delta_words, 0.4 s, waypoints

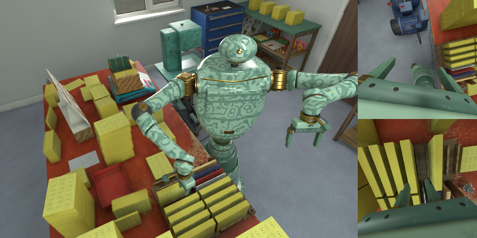R -15 942 529, -3 100 -2, -53 0 85, 38. L 500 743 617, 0 97 -24, -100 0 -2, 110. Base. Camera 1156, -3 68 73, 100 4 0

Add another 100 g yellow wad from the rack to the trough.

R left 2 down 26 near 27 tipaway 1 cw 5 tipright 2 L right 0 tipaway 0 B500500500
